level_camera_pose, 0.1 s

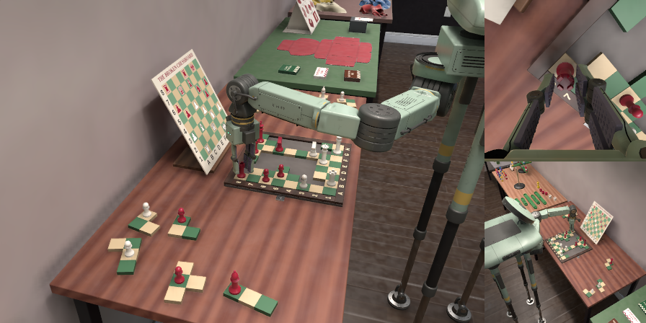R 5 674 1061, 0 100 0, 88 0 48, 29. Base. Camera 731, 0 53 85, 100 -1 0
R501669515500600500588500548029 B500500500

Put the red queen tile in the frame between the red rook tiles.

R501667515500600500588500548029
